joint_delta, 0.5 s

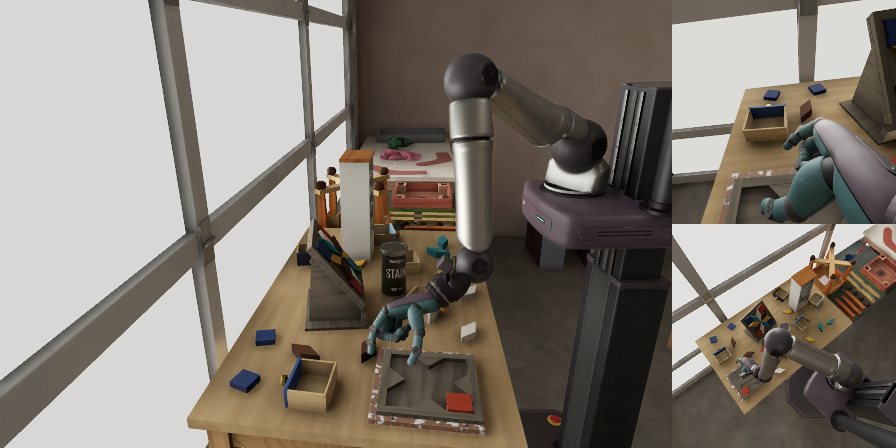R joints -27 63 16 109 32 -51 35, 499 326 78, 29 59 -75, 89 -46 -2, 46, tips 15 5 124, 15 88 126, 6 43 74, -10 40 66, -22 39 59. Torso joints 807. Base. Camera 547 1082 628, 6 -93 -35, -100 -5 -4

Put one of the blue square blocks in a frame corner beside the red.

R544532473341682521466500t500500500i500500500m500500500r500500500l500500500
